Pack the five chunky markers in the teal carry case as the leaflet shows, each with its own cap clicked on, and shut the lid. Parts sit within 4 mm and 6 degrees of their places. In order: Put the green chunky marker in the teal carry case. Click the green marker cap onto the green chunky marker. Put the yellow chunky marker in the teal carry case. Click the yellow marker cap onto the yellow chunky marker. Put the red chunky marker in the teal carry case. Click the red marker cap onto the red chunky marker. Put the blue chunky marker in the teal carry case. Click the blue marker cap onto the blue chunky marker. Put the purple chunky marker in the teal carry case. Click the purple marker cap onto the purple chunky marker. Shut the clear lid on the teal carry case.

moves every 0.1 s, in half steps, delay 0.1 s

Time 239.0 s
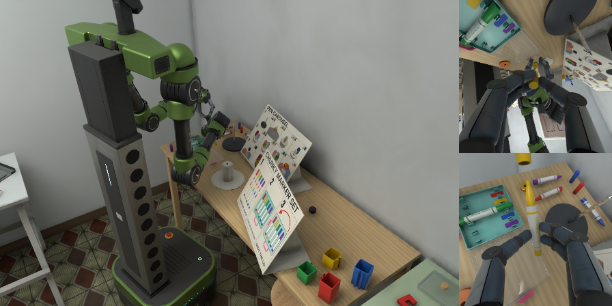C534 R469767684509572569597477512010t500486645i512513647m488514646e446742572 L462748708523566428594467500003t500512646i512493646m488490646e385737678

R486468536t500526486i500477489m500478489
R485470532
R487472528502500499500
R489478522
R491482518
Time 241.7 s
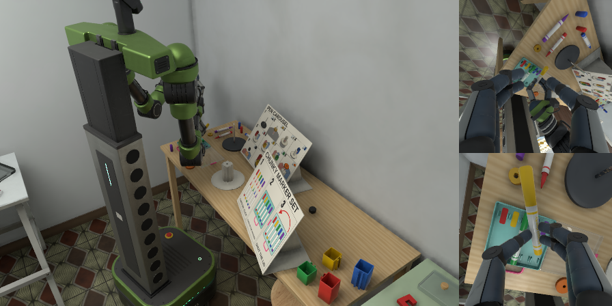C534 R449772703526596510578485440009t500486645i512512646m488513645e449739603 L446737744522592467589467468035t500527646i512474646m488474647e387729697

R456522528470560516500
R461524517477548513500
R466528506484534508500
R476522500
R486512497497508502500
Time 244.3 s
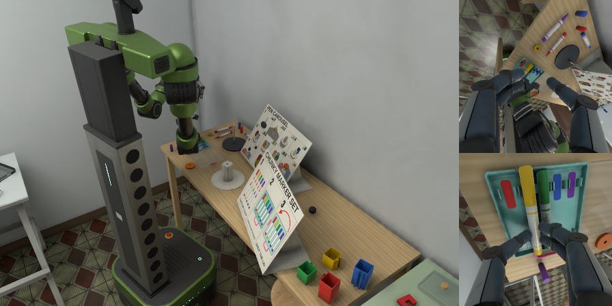C534 R432784705513597479548475416009t500486645i512512646m488513645e444734616 L446737744522592466589467468035t500527646i512474646m488474647e387729697

hold
R501504497
hold
R501500497m500491497
hold
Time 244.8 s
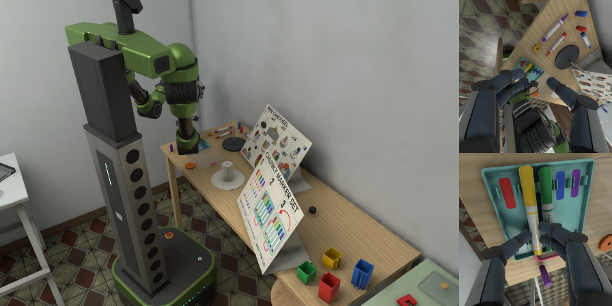C534 R432786705513597479548476416009t500486645i512512646m488513645e444734616 L446737744522592466589467468035t500527646i512474646m488474647e387729697

hold
R501496497t500507497i500494497m500495498 L502500496t500495500i500504500m500505500
Rt500499500i500500501m500500499
R501494497t500498500i500501500m500501500 Lt500499500i500501500m500501500
Rt500498500i500503500m500503500 Lt500495498i500504499m500504499
Rt500497499i500504499m500504500 Lt500499500i500502500m500501500
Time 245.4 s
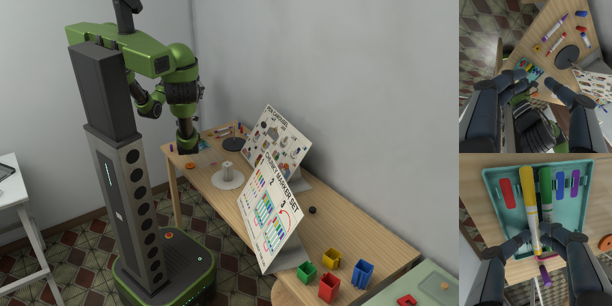C534 R432786705513597479548476416012t500484646i512513647m488514645e444734616 L446737744522592466589467468028t500523646i512477646m488478647e387729697

R499490498t500498500 Lt500496499i500502500m500503499
R503466498502498499500t500498500i500502500m500499500 Lt500494498i500504499m500505499
R516440502504492495500i500502500m500500501 Lt500501501i500500501m500499501
R558430507509472482500t500499500m500501501 Li500499501m500498501
R604432514514450467500t500499500
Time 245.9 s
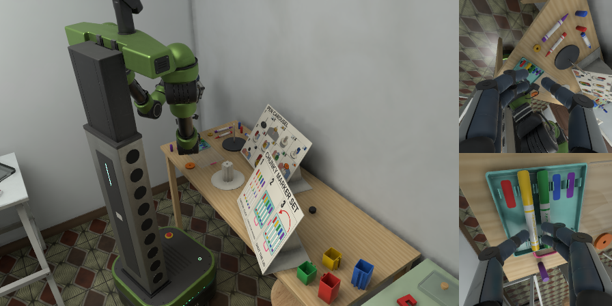C534 R433782705513597480549476416018t500481645i512517646m488516646e444734616 L446737744522592466589467468019t500518644i512481646m488482646e387729697

R639436517515432454500 Lt500502500
R653436519515424447500m500501500 L502498496
R652432520512420443500 L502500496
R643428519511418442500 L507504493503502501500
R635424517508418441500 L526524482508510502500
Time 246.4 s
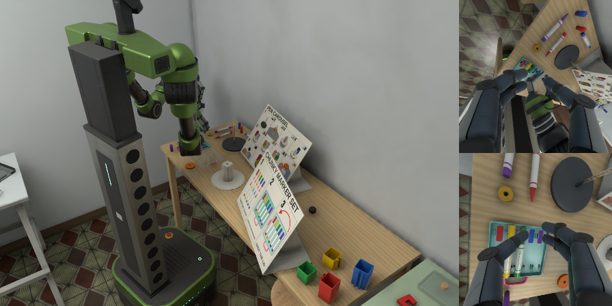C534 R458769709544590501571466438020t500481645i512518646m488518646e448735614 L446737744522592466589467468026t500522645i512479647m488479647e387729697

R626422511504418442500 L552550470515518504500
R615420506501418441500 L584580453524532508500
R605418501498416441500 L608604441532542512500
R591420496494416441500 L623618431538552513500
R580422489492418442500 L626624429541558514500
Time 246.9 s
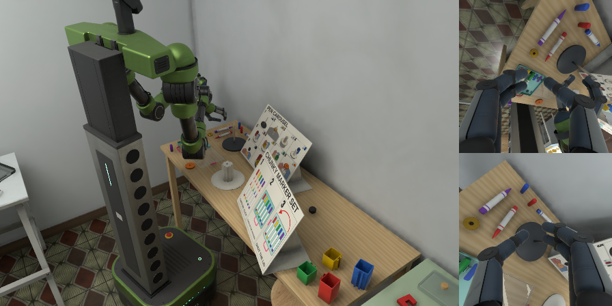C534 R481755713564570532577441475020t500481645i512518646m488518646e452737609 L455745740516595472586472456026t500522645i512479647m488479647e392730692

R566426484488418443500 L620616431538558510500
R554432476485420445500 L605606438536556510500
R541440472482424449500 L578592452528544505500
R531452467482432456500 L551576468519530504500
R520464469484444462500 L526552482
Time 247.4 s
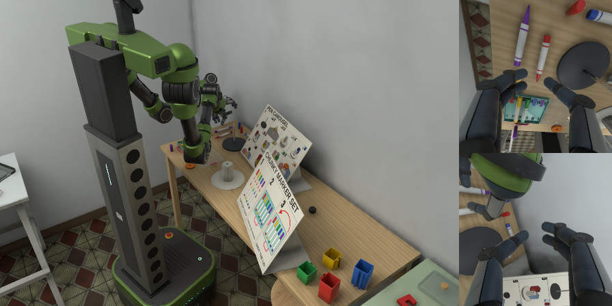C534 R496739710558548566548415520020t500481645i512518646m488518646e455738603 L479770727501600495562496422026t500522645i512479647m488479647e404728686

R513474472488458472500 L510528490504508499500
R507484481492472481500 L502510496
R502490489
hold
hold
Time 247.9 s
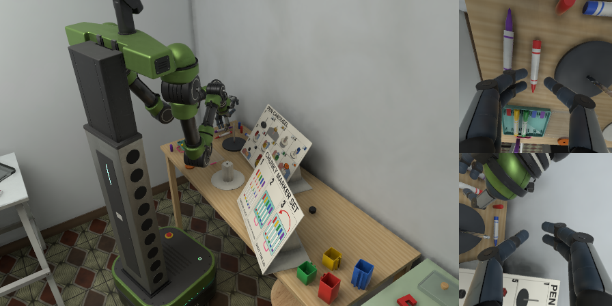C534 R499734706546544577523410538020t500481645i512518646m488518646e456739600 L482777725500600499556499417026t500522645i512479647m488479647e406728685

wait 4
R497498499
hold
hold
L497518499503498501500
L494536499503496501500
L493552497
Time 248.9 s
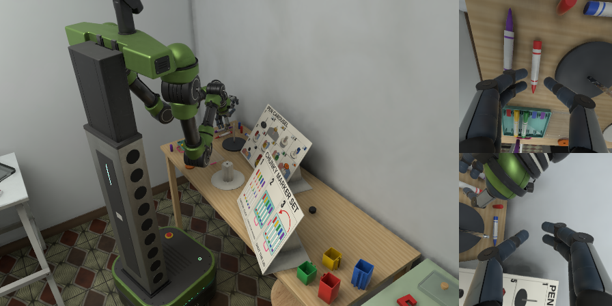C534 R499734706545544577522410538020t500481645i512518646m488518646e456739600 L482778725500600500556500417026t500522645i512479647m488479647e406728685

L496554498
L497546499
L499534498
L499520498
hold
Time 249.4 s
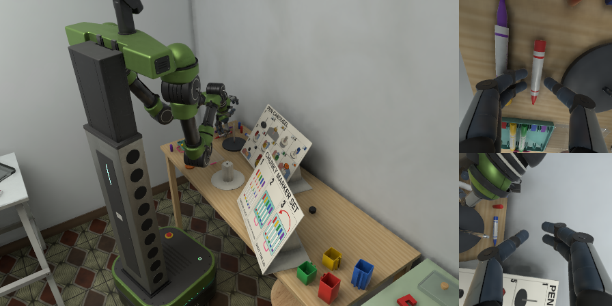C534 R499734706545544577522410538020t500481645i512518646m488518646e456739600 L481787725500600500557500418026t500522645i512479647m488479647e405729684

hold
hold
Lt500496500i500504500m500504500
Li500505500m500505500
Lt500496500i500505500m500505500
Lt500496500i500505500m500505500
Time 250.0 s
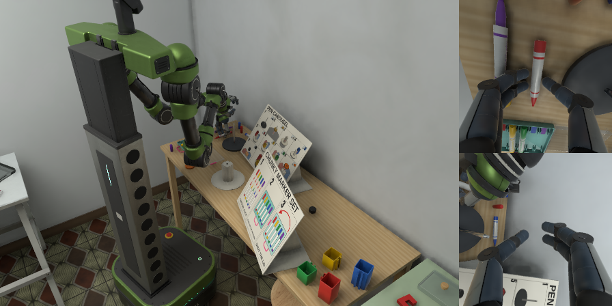C534 R498734706545544577522410538020t500481645i512518646m488518646e456739600 L481788725500600501557501418020t500519645i512482647m488483647e405729684

Lt500496500i500505500m500505500
Lt500496500i500505500m500505500
Lt500501500i500506500m500505500
Lt500497499i500503499m500502499
Lt500492497i500505498m500505498
Lt500486494i500508496m500508496
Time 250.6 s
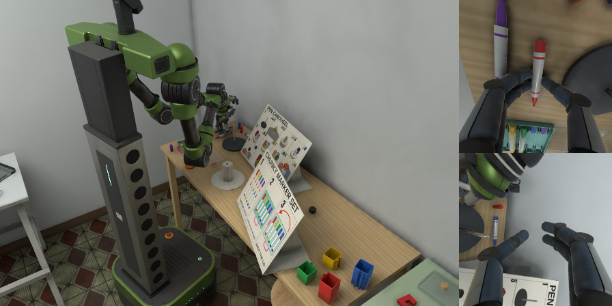C534 R498734706545544577522410538020t500481645i512518646m488518646e456739600 L481788725500600501557501418013t500517646i512487647m488487647e405729684

Lm500509496
Li500510496m500510496
hold
R500500500499498498500t500495500i500505500m500505500 L499494498
R503508505492484491500 L499468498
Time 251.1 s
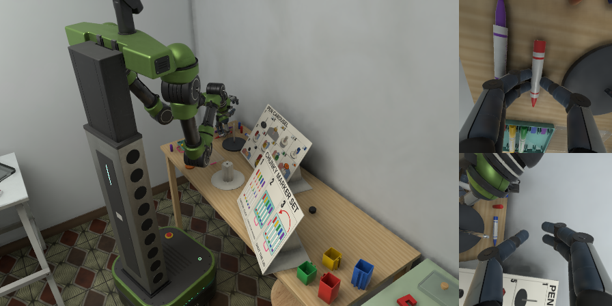C534 R498734706545544577522410538021t500480645i512518646m488518646e456739600 L481788725500600500557501418010t500515644i512487646m488487646e405729684

R505516511485466481500 L496440498504502499500
R511526519476444472500 L483430497522516497500
R514534524472430466500 L467440494542532494500
R516538528469420461500 L453458491556546493500
R516540528467416459500 L444472489563552496500
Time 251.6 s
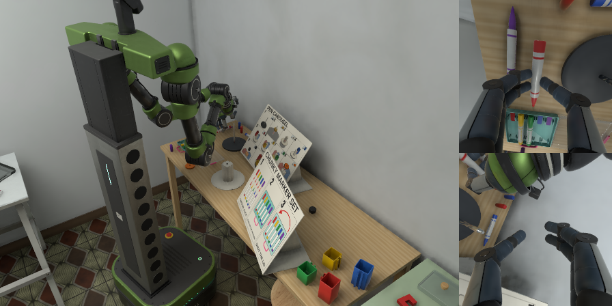C534 R500738710529548583496414552030t500476645i512523646m488523646e457739602 L479778725503599513549510414010t500515644i512487646m488487646e403731681

R515540529465416459500 L444480489564556498500
R516540530465416459500 L443484490564560502500
R515540533465416459500 L444486492563562503500
R515538533465416459500 L442486493562562509500
R515540533466416458500 L442486493561564512500
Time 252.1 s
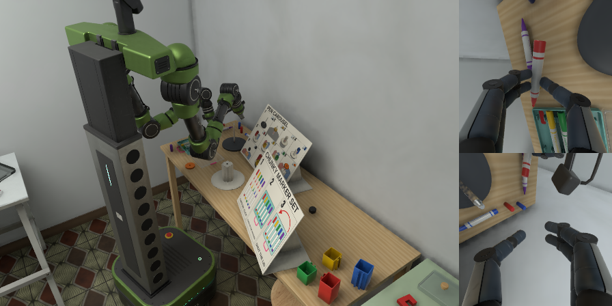C534 R503746716497564577444435552030t500476645i512523646m488523646e462736609 L468775724517585549515547413010t500515644i512487646m488487646e388739667

R512538533466414458500 L443486495559564516500
R512540533466414458500 L443486495557564520500
R514538534466416458500 L443486495556564522500
R514538534466416458500 L445486494554564526500
R512538535466416458500 L443486495553564529500
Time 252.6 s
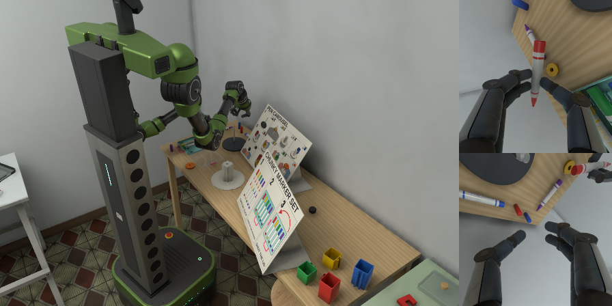C534 R505755723480583553408465519030t500476645i512523646m488523646e467730620 L458772724534565568475576440010t500515644i512487646m488487646e372742656

R511538534466416458500 L445486497551564533500
R509538535466416458500 L444486497551562536500
R509538535466416458500 L446486495550560541500
R509538535466418458500 L446486495548558542500
R510536532469422461500 L449486496544552543500
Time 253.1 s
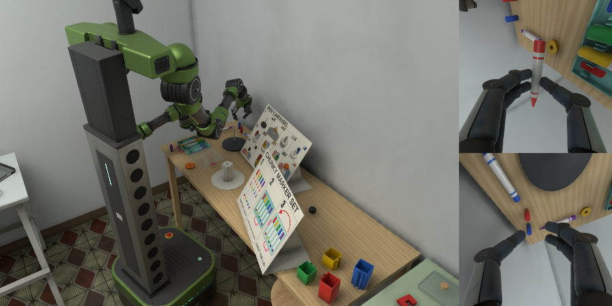C534 R507763729484597520405491469030t500476645i512523646m488523646e469723631 L448769724551551569440579486010t500515644i512487646m488487646e357741647

R509536528474432465500 L454488497540546541500
R506540520480448475500 L463490499534536535500
R503542512488464482500 L472490497526528528500
R501534504493480490500 L482494498515516519500
L491496497510508510500
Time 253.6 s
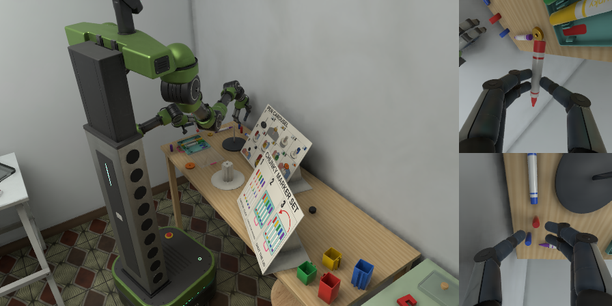C534 R509771734499600501423500436030t500476645i512523646m488523646e469717639 L440767724558548566424561522010t500515644i512487646m488487646e347739641

hold
hold
hold
Lt500489497m500511496
R499500498
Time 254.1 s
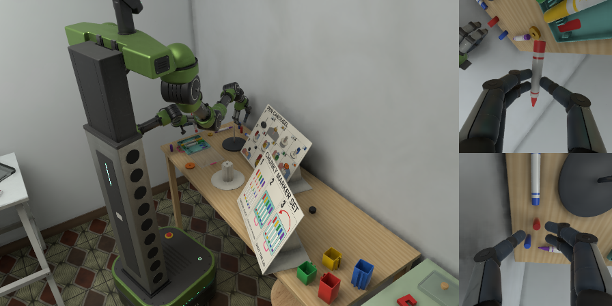C534 R509773734501600500425500434030t500476645i512523646m488523646e469716640 L439767724558548566423558525010t500515644i512487646m488487646e346738641

R499514498
R499532498
R499544498501502502500
R501546497
R501538497
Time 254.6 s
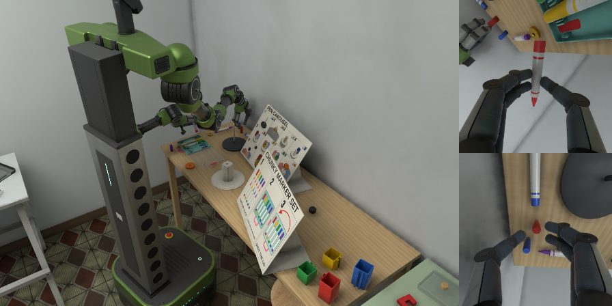C534 R509778734500600500425500434030t500476645i512523646m488523646e469716640 L439767724558548566423558525010t500515645i512488646m488488646e346738641

R501528497
R499516498
hold
R499502498
hold
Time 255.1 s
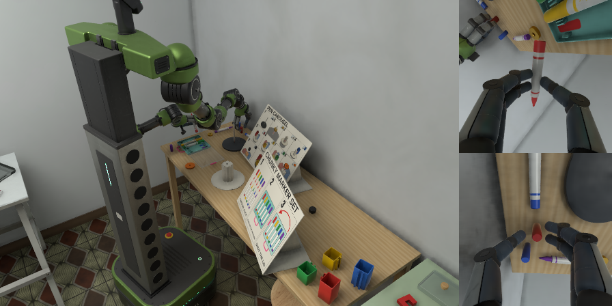C534 R509782734500600500424500435030t500476645i512523646m488523646e469716640 L439767724558548566423558525010t500515645i512488646m488488646e346738641

hold
Rt500505500i500496500m500496500
hold
Rt500505500i500496500m500496500
Rt500505500i500496500m500496500
Rt500505500i500496500m500496500
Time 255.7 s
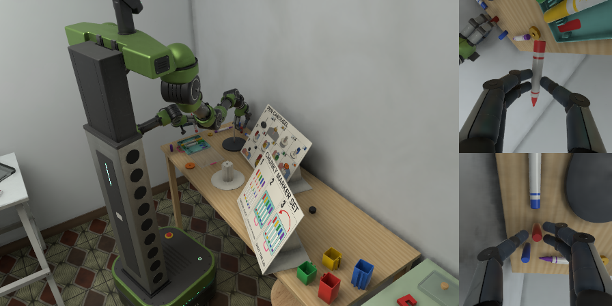C534 R509783734500600500424500435021t500481645i512519646m488519646e469716640 L439767724558548566423558525010t500515645i512488646m488488646e346738641

Rt500505500i500496500m500496500
Rt500505500i500496500m500496500
Rt500505500i500496500m500496500
Rt500505500i500496500m500496500
Rt500501500i500496500m500501500
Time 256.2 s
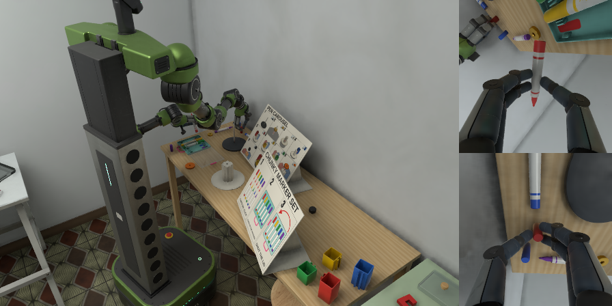C534 R509783734500600500424500435008t500488646i512514646m488514647e469716640 L439767724558548566423558525010t500515645i512488646m488488646e346738641

Rt500499500i500498500m500501500
Rt500505498i500497499m500496499
Rt500511495i500495497m500492497 Lt500488494m500509496
Rt500509496i500496498m500494498
Rt500508497i500495498m500493498
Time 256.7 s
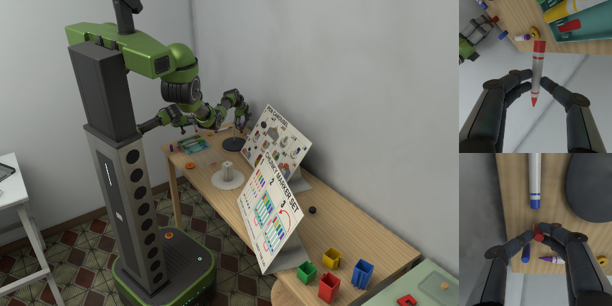C534 R509783734500600500424500435005t500490645i512512646m488513646e469716640 L439767724558548566423558525010t500515645i512488646m488488646e346738641

Ri500494498
Rm500492497
Rt500508497i500493498
hold
R498482497i500493497 L494498499503504508500
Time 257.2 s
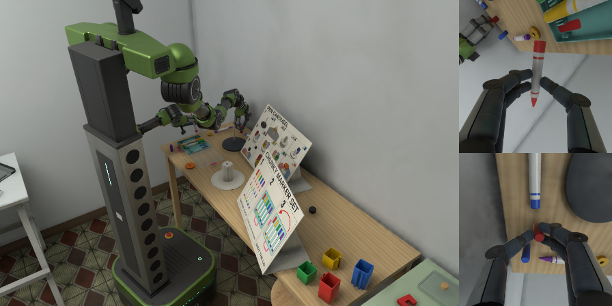C534 R509783734500600500424500435004t500491645i512512646m488513646e469716640 L439767724558548566423558525010t500515644i512488646m488488646e346738641

R495456496499500503500t500509496m500492497 L484498498510512518500
R468432495499502513500 L472498497518522534500
R422422492498504533500 L461500495525530548500
R380422490498504550500t500510495i500492497m500491496 L453500495531536556500
R352424489494504562500t500511495m500490496 L451500495534538561500
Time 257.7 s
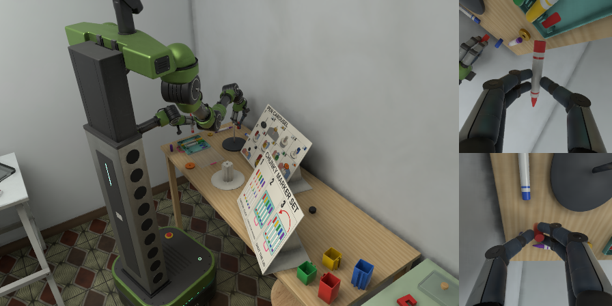C534 R502773733491600500424493436004t500491645i512512646m488513646e469717639 L435767724556553564418541539010t500515644i512488646m488488646e344738640

R342426489493500568500 L449500496535538563500
R337426487489496570500i500491497 L448500494535538563500
R335428489487490569500 L449500496535538563500
R335428489487486569500 L449502493534540564500
R345432489486482565500 L452502494533538560500
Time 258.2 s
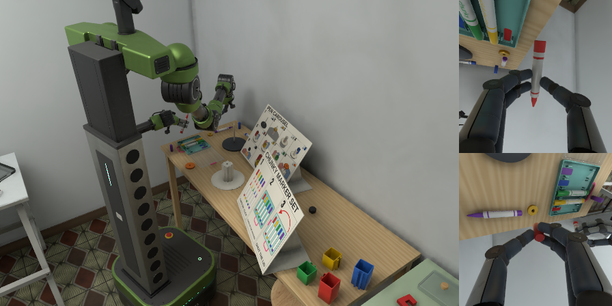C534 R471759732450586494435458436004t500491644i512511646m488512646e466717640 L425767723549560563424494565010t500515644i512488646m488488646e336734636

R357438488487480559500 L458502495530534555500
R380452490489480548500 L471496496525526544500
R402472491492484534500 L490486500519518531500
R431490491494490523500 L506480501512512518500
R459498494 L508484502507506510500
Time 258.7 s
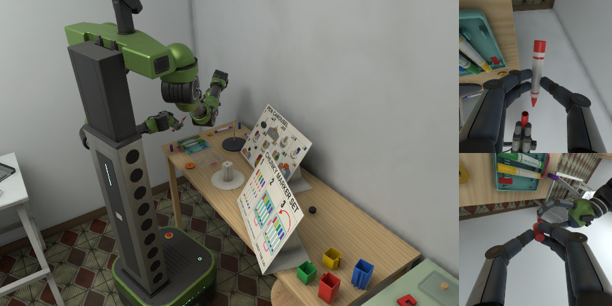C534 R445750730426565481461436434003t500491644i512511646m488512646e463713644 L419767723541564565445461574010t500515644i512488646m488488646e330731632

L507490500
hold
hold
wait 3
Rt500509496i500491496
R502500496 L502500496
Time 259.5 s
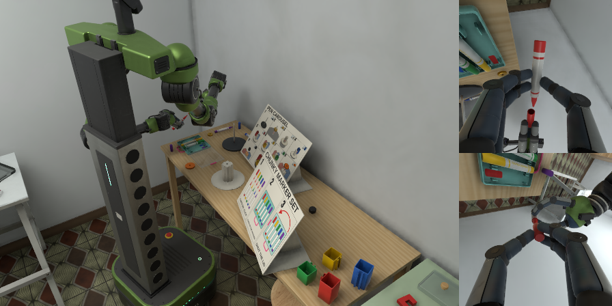C534 R442750729424561480464434434003t500491644i512511646m488512646e462713645 L420765723541564565447458574010t500515644i512488646m488488646e330732633

Lt500489496
hold
hold
hold
L504494495497498502500t500481492i500516493m500515494
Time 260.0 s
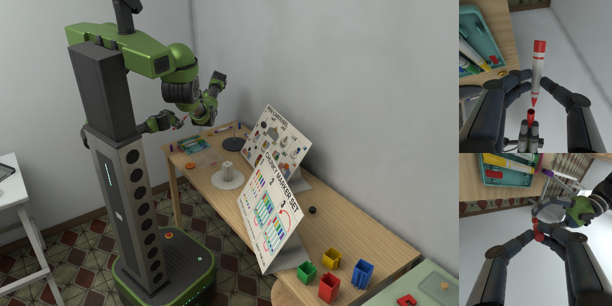C534 R442750729424561480464434434003t500491644i512511646m488512646e462713644 L420765723541564565447458574010t500515645i512488646m488488646e330732634

L508490490496498505500t500474486i500522489m500521490
L514484493t500474486m500522490
L518482495
L524476500i500522489
L531470503m500522489
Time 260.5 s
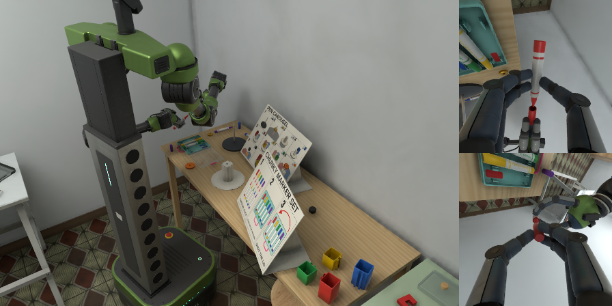C534 R442750729424561480464434434003t500491644i512511646m488512646e462713644 L422764723539566564448458574009t500514644i512488646m488488646e332733636

L532470505
L529472504
L524478503
L518482502
L514486500
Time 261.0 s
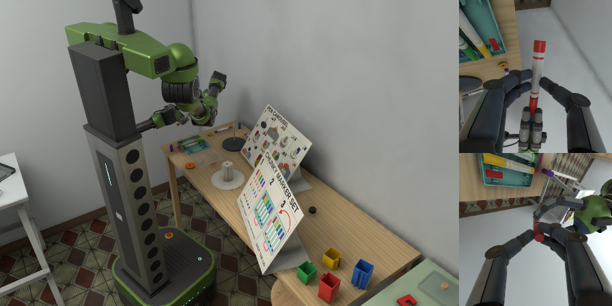C534 R442750729424561480464434434003t500491644i512511646m488512646e462713644 L428759724539566564448458574009t500514644i512488646m488488646e336735639

L510490500
hold
R497500495
L503494498
hold
hold
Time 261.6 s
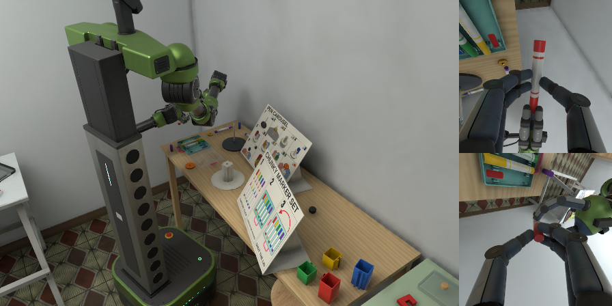C534 R442749729424561480464434434003t500491645i512511645m488512646e462713645 L429758724538566564448458574009t500514644i512488646m488488646e338736640

hold
R498500497t500505498i500496498m500495498 L502496499t500478490i500519491m500519492
R502498496t500499500i500499500m500499500 L501498497t500481491i500517492m500517492
R523486501501500497500t500499500i500501500m500502500 Lt500483493i500516493m500515494
R549480505503502493500t500498500i500503500m500503500 L499500496500498500500t500484494i500515494m500514494
R588500508507506481500t500497500i500504500m500504500 L493512493493498504500t500485494i500514494
R618534507512512468500t500491500i500508500m500507500 L487526487484496508500t500485494i500513494m500513494
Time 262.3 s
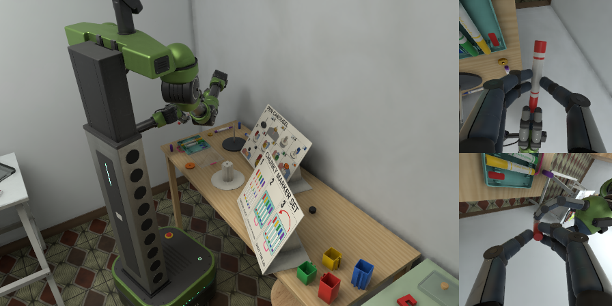C534 R445748730424562480464434434008t500488645i512513646m488515646e463712645 L429757724539566564448458574009t500515645i512488646m488488646e338736640

R638564501516516455500t500491500m500508500 L493534478469494519500t500486494i500512495m500512495
R647576492517516450500m500504500 L504540473453492527500
R654574485516514446500 L515542468443492534500i500511495
R658572477513514445500i500501501 L521544467437492538500
R660564469512512443500 L522544465435492539500
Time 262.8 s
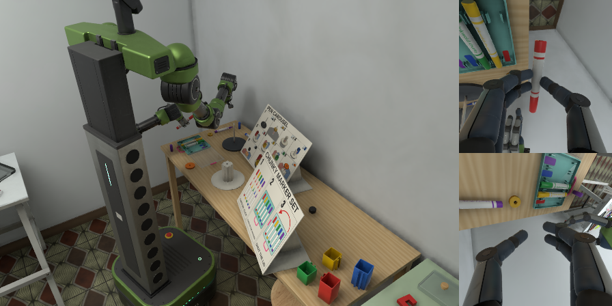C534 R470759730442581492443453433025t500479645i512520646m488521646e468716641 L428764720527582550449468580009t500515645i512488646m488488646e345738643

R660556462508510441500 L522544465437490538500m500511496
R660546454506508441500 L519538468441492535500
R655538448504506442500 L517536472448492530500
R644528446502504446500 L513536479460494523500
R624522447501502451500 L507538486472496516500
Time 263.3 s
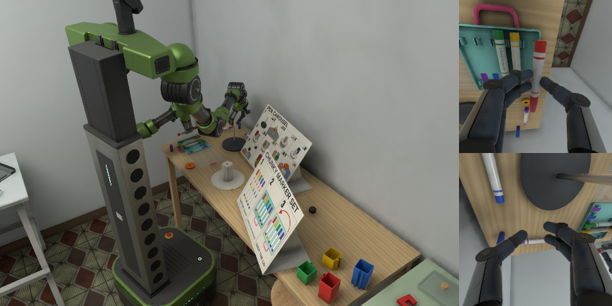C534 R502770724476597500426481436025t500478645i512521647m488521646e471722632 L431774714503599514449489585009t500515645i512488646m488488646e365742652

R593526459499502462500 L504528492
R559532470499500474500 L499516496
R532528483
R513518491500500493500
hold
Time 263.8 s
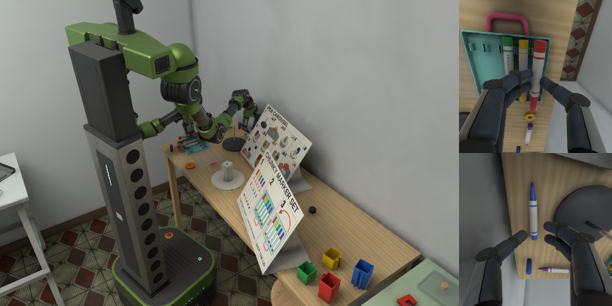C534 R520775717498600500423499436025t500478645i512521647m488521646e472725627 L432779712495600502448496585009t500515645i512488646m488488646e370742654

hold
hold
R499498498
L499500498
L499510498502498496500
L496520498504496495500
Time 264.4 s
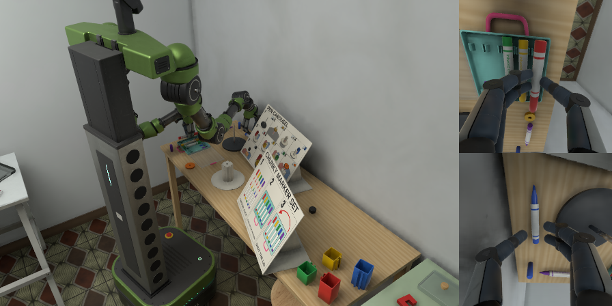C534 R521777716500600500423500436025t500478645i512521647m488521646e471726626 L432779712495600502448496585009t500515645i512488646m488488646e370742654

L496526498
L496528498502498496500
L499524498
L499518498
hold
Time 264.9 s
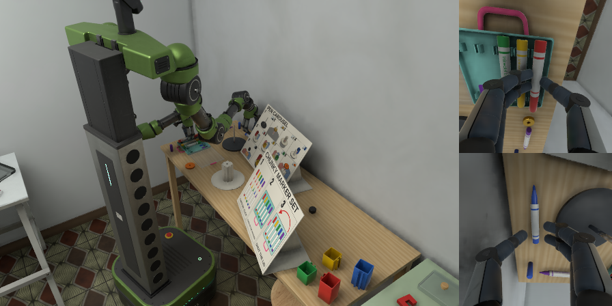C534 R521777716500600500423500436025t500478645i512521647m488521646e471726626 L432784712498600503447496585009t500515645i512488646m488488646e368742653

hold
hold
hold
R498518501 Lt500493498i500505498m500506498
R498536501 Lt500499500i500501500m500501500
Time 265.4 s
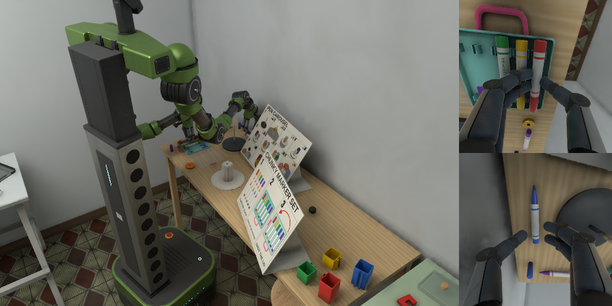C534 R521777716500600500423500436025t500478645i512521647m488521646e471725626 L432785712498600503447496585009t500515645i512488646m488488646e368742653

R498550501 Lt500501500i500499500m500498500
R498552501 Lt500502500i500497500m500497500
R500544500 L500498500t500503499i500496500m500496500
R499532498 L499496498i500497500
R499520498500498500500 Lt500501500i500497500
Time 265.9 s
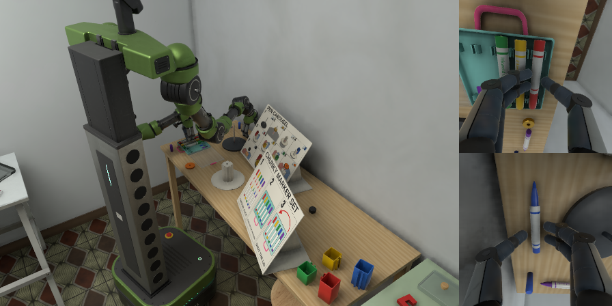C534 R521786717500600500423500436025t500478645i512521647m488521646e472725627 L432785712498600503447496585016t500518645i512486646m488486646e368742653

L501496497t500499500m500498500
Li500499500
hold
hold
Rt500503500i500496500m500497500 L501470502
Rt500504500i500495500m500496500 L509444513500504500500
